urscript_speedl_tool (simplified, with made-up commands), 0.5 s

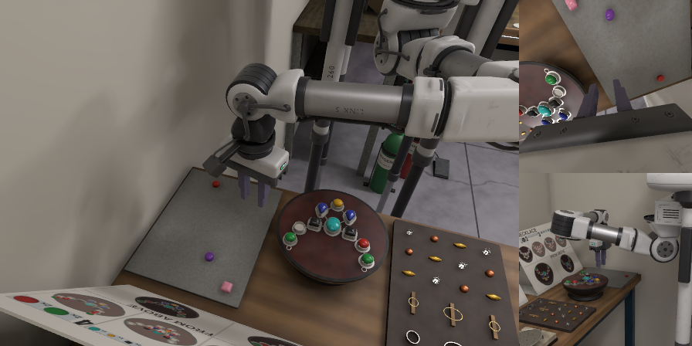R -7 484 423, 0 100 -1, -85 0 53, 27. Camera 590, 1 71 71, 100 -1 0

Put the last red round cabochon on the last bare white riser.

speedl(in_tool([-0.079, 0.208, 0.063, 0.00, -0.01, 0.00]), a=5)
rq_move(191)
